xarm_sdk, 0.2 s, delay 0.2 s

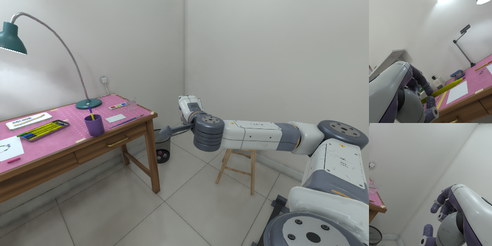R 518 -420 186, 67 -36 -64, 57 -31 76, 12, tips 17 28 107, 18 66 108, 7 43 74, -10 40 66, -22 39 60. L 557 299 174, 74 19 -65, -63 -16 -76, 0, tips 18 -37 106, 19 -52 108, 7 -45 63, -10 -43 56, -22 -42 51. Base. Head -43 29. Camera 117 -62 441, 64 -60 -48, -68 -73 0
right.set_servo_cartesian([517.8, -420.3, 185.7, 130.1, -0.3, 61.6])
right.set_gripper_position(102)
right.move_thumb(17.2, 28.0, 106.5)
right.move_index(17.7, 65.9, 107.7)
right.move_middle(6.6, 43.2, 74.2)
right.move_ring(-10.1, 40.0, 65.7)
right.move_little(-21.7, 38.8, 59.9)
left.set_servo_cartesian([557.2, 298.8, 174.1, -130.5, 0.1, -75.5])
left.set_gripper_position(0)
left.move_thumb(17.5, -36.7, 105.7)
left.move_index(19.1, -52.3, 107.9)
left.move_middle(6.7, -45.3, 62.6)
left.move_ring(-10.2, -42.8, 56.1)
left.move_little(-22.2, -42.2, 51.1)
base.move(0.0, 0.0, 0.0)
head.move(-42.8, 28.7)

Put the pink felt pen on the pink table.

right.set_servo_cartesian([517.8, -420.0, 185.8, 130.1, -0.2, 61.6])
right.set_gripper_position(108)
right.move_thumb(17.6, 28.1, 106.4)
right.move_index(17.8, 66.3, 107.2)
right.move_middle(6.2, 43.7, 73.6)
right.move_ring(-10.1, 40.0, 65.8)
right.move_little(-21.2, 38.9, 59.4)
left.set_servo_cartesian([557.0, 299.1, 174.0, -130.5, 0.0, -75.6])
left.move_thumb(20.5, -56.7, 94.7)
left.move_index(25.2, -31.3, 87.9)
left.move_middle(6.7, -45.3, 62.5)
left.move_ring(-10.7, -42.2, 56.6)
left.move_little(-21.8, -42.2, 51.2)
base.move(-1.0, 12.8, -13.7)
head.move(-42.7, 28.7)
